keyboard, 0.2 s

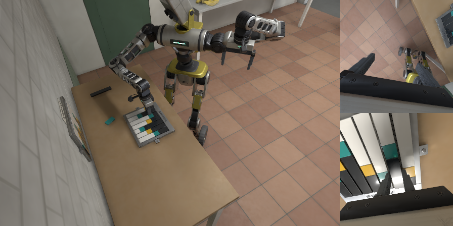R -185 943 844, 1 100 0, -47 0 88, 29. L 281 598 812, 0 100 0, -93 0 36, 110. Base. Camera 975, -4 75 66, 100 5 0

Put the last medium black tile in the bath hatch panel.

R> x10
